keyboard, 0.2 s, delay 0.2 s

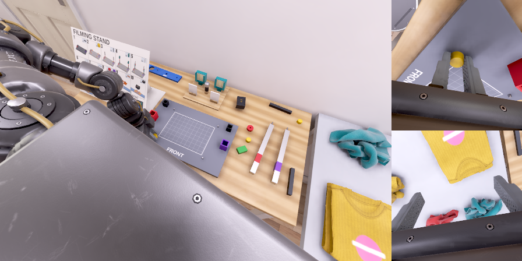R 560 320 0, 0 100 0, -81 0 59, 110. L -181 618 347, 27 96 3, -8 -1 100, 21. Base. Camera 632, 0 86 51, 100 0 0

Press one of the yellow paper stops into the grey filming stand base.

L> a1 r5 z13
